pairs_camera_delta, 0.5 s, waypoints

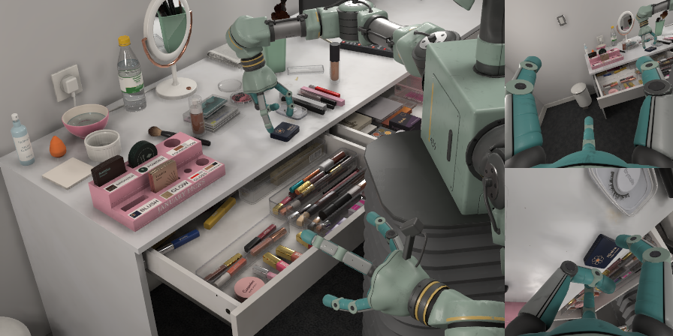R 50 -127 1858, 29 87 40, 77 3 -63, 73, tips 0 28 103, 46 26 147, -45 26 147. L 130 127 1056, -65 -32 69, 70 -59 40, 142, tips 0 82 147, 71 -41 147, -71 -41 147. Base. Camera 953, -6 -83 -55

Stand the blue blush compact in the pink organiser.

R: position x=+1 y=+20 z=+15 rotation rx=-0.1 ry=-0.9 rz=-0.3 grip=-1 thumb thumb_x=+0 thumb_y=+0 thumb_z=+0 index index_x=+0 index_y=+0 index_z=+0 middle middle_x=+0 middle_y=+0 middle_z=+0 | L: position x=+0 y=+0 z=+0 rotation rx=-0.1 ry=+0.0 rz=+0.0 | base forward=+0 left=+0 turn_left=+0.0
